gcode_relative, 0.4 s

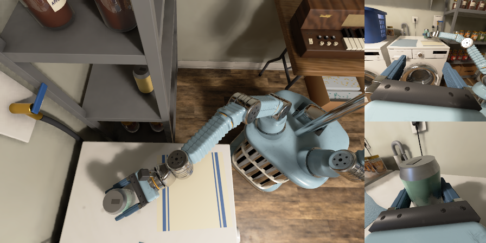R 848 -357 61, 96 -24 -12, -25 -97 0, 68. L 352 300 109, 60 -79 -7, -79 -59 -13, 94. Camera 689 -245 645, -27 -26 -93, -72 69 1

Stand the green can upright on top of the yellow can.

T1 G91 G1 X-55.9 Y15.6 Z32.2 A0.0 B-0.1 C-1.3 S66.0
T2 G91 G1 X-0.4 Y0.1 Z0.1
